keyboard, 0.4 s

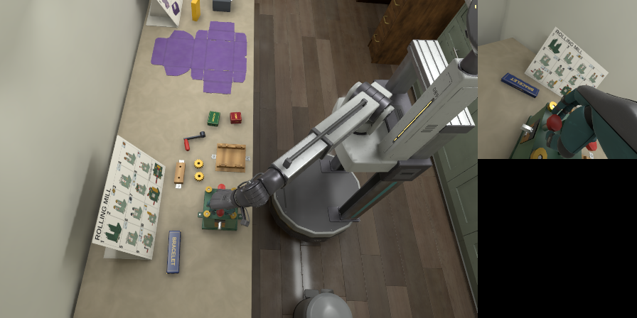R 5 1166 392, 1 100 -1, -98 1 19, 30, tips 15 25 121, 24 71 123, 6 70 122, -8 30 71, -17 30 61. Base. Camera 1370, 6 88 47, 100 -6 0

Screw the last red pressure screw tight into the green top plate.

> r1 q47 z3 thumb 0 -2 0 middle 0 1 0 ring 0 1 5 little -1 2 8
